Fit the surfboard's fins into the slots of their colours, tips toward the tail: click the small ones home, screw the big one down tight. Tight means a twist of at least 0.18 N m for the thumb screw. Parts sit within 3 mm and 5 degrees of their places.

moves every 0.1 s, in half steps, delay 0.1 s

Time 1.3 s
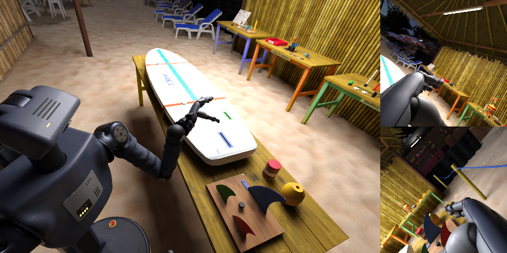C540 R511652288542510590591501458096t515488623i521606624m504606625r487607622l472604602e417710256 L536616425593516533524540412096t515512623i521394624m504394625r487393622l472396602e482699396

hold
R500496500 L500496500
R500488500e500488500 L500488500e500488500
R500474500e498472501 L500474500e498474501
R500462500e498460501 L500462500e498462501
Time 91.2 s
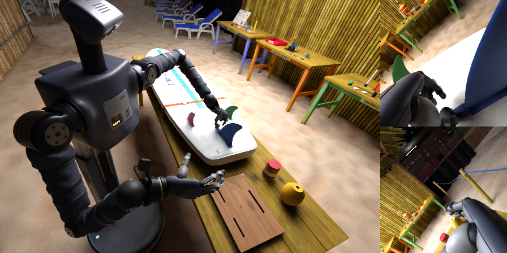C540 R519612342553510584585501447096t515488623i521606624m504606625r487607622l472604602e421670322 L564689489500600500407500463024t520482625i515429625m507457574r490460566l479461560e490598525

L481500533t493494499
L468502518t493490499
L463502490
L470498472t501499500
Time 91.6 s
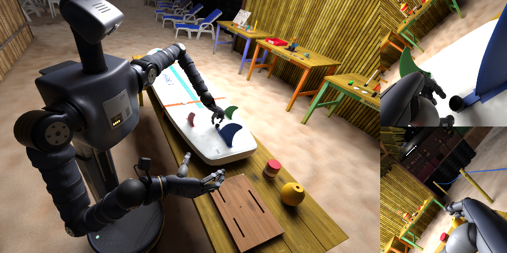C540 R519612343553510584585501447096t515488623i521606624m504606625r487607622l472604602e422670322 L559689494500600500407500463019t513477624i515429625m507457574r490460566l479461560e489590526

L490498468t502502500
L509500470
L511502463i501503500
L508500458i502505500
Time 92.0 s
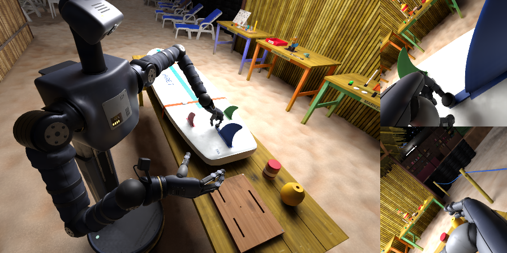C540 R519612343553510584585501447096t515488623i521606624m504606625r487607622l472604602e422670322 L558689489500600501407500463022t514477624i514423625m507457574r490460566l479461560e489592526

L517500467i502508500
L532498488i501509499
L537498511i500503500
L529502527i499499500
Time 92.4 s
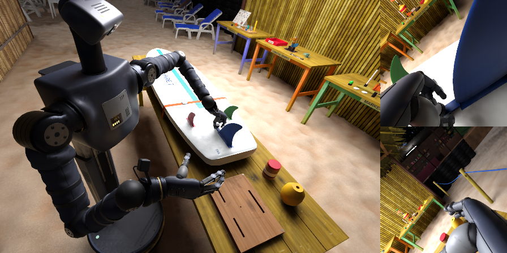C540 R519612342553510584585501447096t515488623i521606624m504606625r487607622l472604602e422670322 L563689484500600500407500463019t515478624i516431625m507457574r490460566l479461560e490600525

L510502531
L491498530i500498500
L486498536
L490500541502496499500t493497500
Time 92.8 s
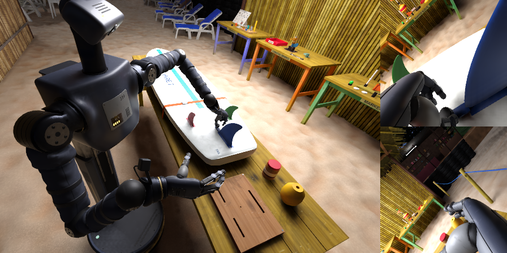C540 R519612342553510584585501447096t515488623i521606624m504606625r487607622l472604602e421670322 L564689489500600499407500463023t521481624i515429626m507457574r490460566l479461560e490598525

L482500535502484499500
L469502522502472499500t489491499
L484504488500466500500t494491499
L505506461500458500500t500499500
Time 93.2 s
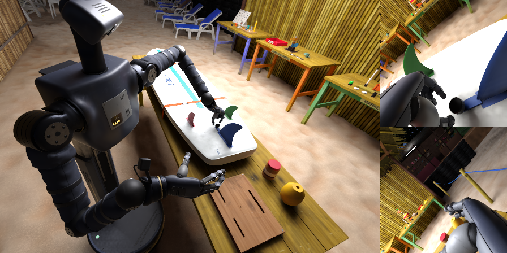C540 R519612343553510584585501447096t515488623i521606624m504606625r487607622l472604602e422670322 L560689494500600500413500450019t513477624i515428626m507457574r490460566l479461560e489593525

L510502465500434500500t503501500
L504500486501418502500t503503500
L499500498501442502500
hold
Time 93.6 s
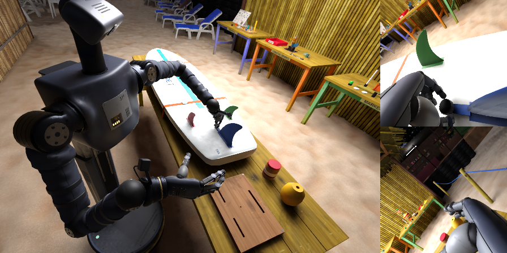C540 R519612342553510584585501447096t515488623i521606624m504606625r487607622l472604602e422670322 L561689489500600500446500416020t514478624i515428626m507457574r490460566l479461560e491613522

L499500503502496499500
hold
L499500498500500500500
Lt501496500i500504500
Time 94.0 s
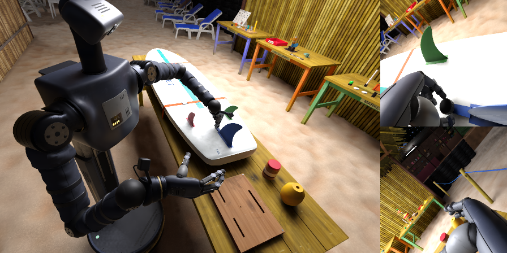C540 R519612342553510584585501447096t515488623i521606624m504606625r487607622l472604602e422670322 L561690489500600500449500414021t515478624i515428626m507457574r490460566l479461560e492617520

Li500505500
Lt501496500i500505500
Lt500496500i500506500
Li500501500
Lt500497500
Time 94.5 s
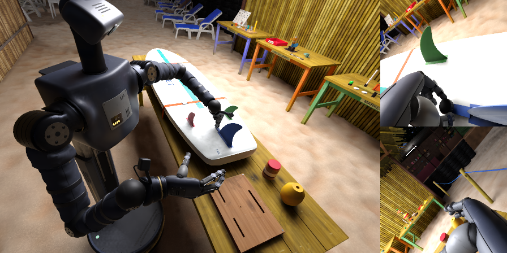C540 R519612342553510584585501447096t515488623i521606624m504606625r487607622l472604602e422670322 L561690489500600500449500414013t515473624i515433626m507457574r490460566l479461560e492617520

Lt500493498i501511497l500500499
Lt502476492i504528490m500500498r500500498l500500498
Lt505462482i508541479m500500497r500500497l500500497
Lt505459479i509543476m500500497l501500497
Lt505458479m500500497r500500497
Lt505459479m500500497r500500497l501499497
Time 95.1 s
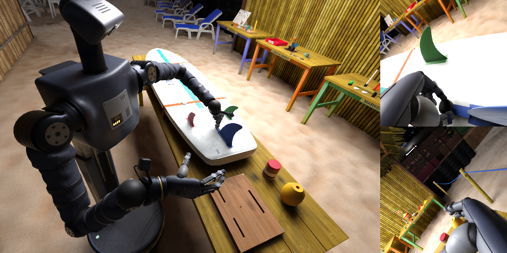C540 R519612342553510584585501447096t515488623i521606624m504606625r487607622l472604602e422670322 L562690489500600500449500414009t516471624i515435625m507457571r490460563l479461557e492617520

Li509543475m500500497
Lm500500497r500500497l500500498
Lm500500497l500500498
L498498501500502500500m500500497r500499497
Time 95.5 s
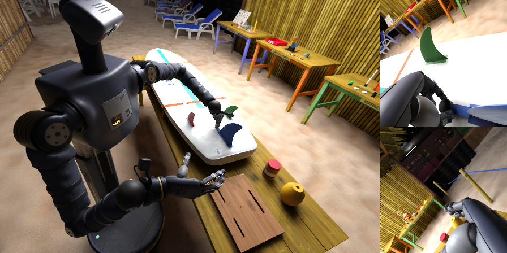C540 R519612342553510584585501447096t515488623i521606624m504606625r487607622l472604602e422670322 L561690489500600500449500414009t516470624i515435625m507457567r491460560l479460554e492617520

L498498501500516500500
L499500503500532500500m500499498l500499499
L499498503500538500500r499499499
L500498500500540500500
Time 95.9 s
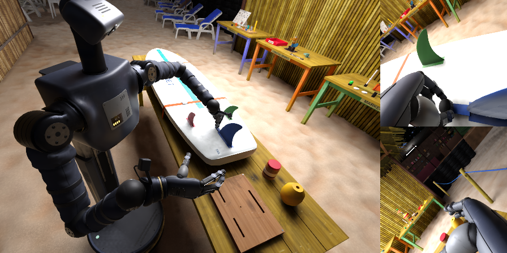C540 R519612342553510584585501447096t515488623i521606624m504606625r487607622l472604602e422670322 L561690489500600500440500420009t517470624i515435625m507456564r491459557l479460552e491613522

L502500499498540501500
L502498499498540501500t499460480m500499499r500499499l500499499
L500498500499540498500
L502498499499540498500
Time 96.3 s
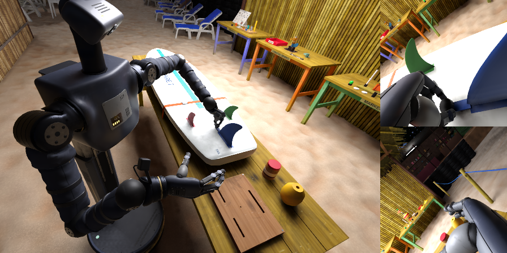C540 R519612342553510584585501447096t515488623i521606624m504606625r487607622l472604602e422670322 L561690489499600500419500441009t520470624i515435625m507455563r490458557l479459552e490604524

L502498499500540500500
L502498499500540500500
L502498499500540500500
L502498499500542500500t497460480r500499499
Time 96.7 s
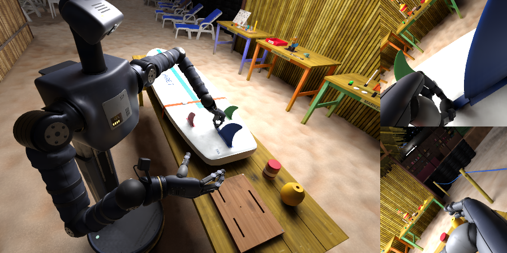C540 R519612342553510584585501447096t515488623i521606624m504606625r487607622l472604602e422670322 L561690489500600501406500467010t521470624i515435625m507455563r490458556l478459551e489595525

L501498497498542501500
L501498497497540499500t494461480i509544475
L501498497499540498500
L501498497500542500500
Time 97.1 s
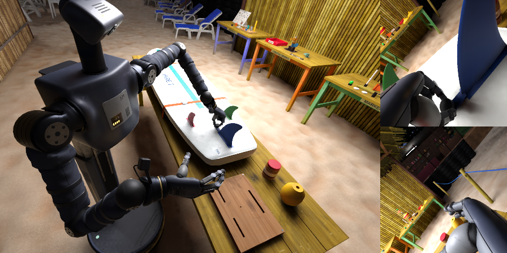C540 R519612342553510584585501447096t515488623i521606624m504606625r487607622l472604602e422670322 L561690489500600500400500495009t522469624i515435625m507455563r490457556l478458551e489588525

L502498499500542500500
L502500499500542500500
L500500500500542500500t492461479i509544474
L500498500498540501500
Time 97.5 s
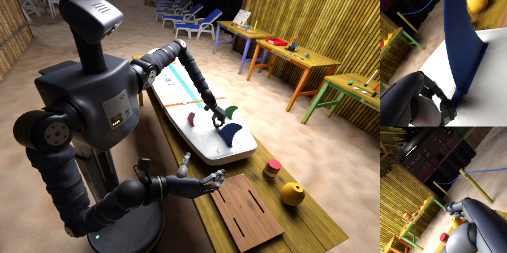C540 R519612342553510584585501447096t515488623i521606624m504606625r487607622l472604602e422670322 L561690489500600501403500525009t523469623i515435625m507455563r490457556l478458551e490584524

L502498499498540501500t490462480
L501498497500540500500
L499498496500526500500t488461480
L503498503500510500500
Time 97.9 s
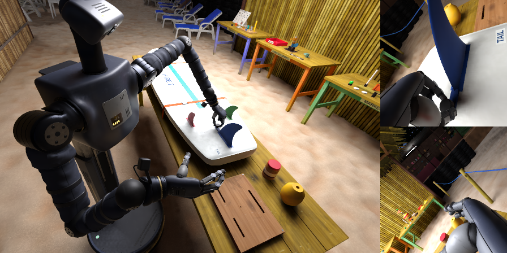C540 R519612342553510584585501447096t515488623i521606624m504606625r487607622l472604602e422670322 L561690488500600500414500551008t522469623i515436625m507455563r490457556l478458551e497578519

L504498507
hold
L501502502500500500500
Lt490462480
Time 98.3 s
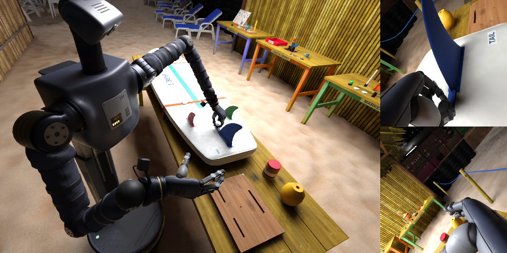C540 R519612342553510584585501447096t515488623i521606624m504606625r487607622l472604602e422670322 L561690488500600499416500555007t521468623i515437625m507455563r490457556l478458551e498577518

hold
L508500512t496463480i506536478
Lt507464480i504521487
hold
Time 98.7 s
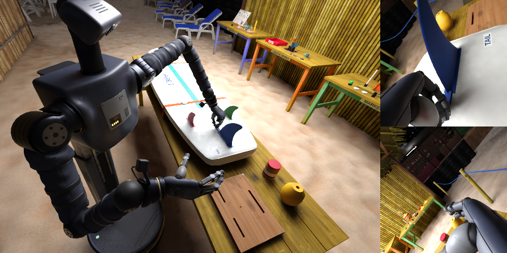C540 R518612341553510584585500447096t515488623i521606624m504606625r487607622l472604602e422670322 L558690486499600499417500555000t513463622i519457618m507455563r490457556l478458551e498578519

Lt506465482i504520487
Lt504474488i502508494m500501503r500501502l500501501
Lt501497498i498486503m499502507r500501504l501502505
Lt500515502i497470507r500502508l501503506
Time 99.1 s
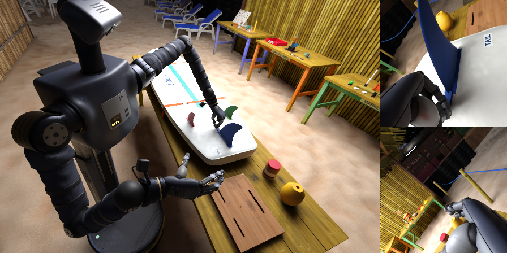C540 R518612342553510584585501447096t515488623i521606624m504606625r487607622l472604602e422670322 L559690486499600498417500555000t514464623i519458619m507455563r490457556l478459551e498578519

Lt500517502i497468507r500501505l500501506
Lt500514502i496464508m500500502l500500504
Lt501505501i496463507m500500502r500500502
Lt501500500i496462506m500500502l501500502
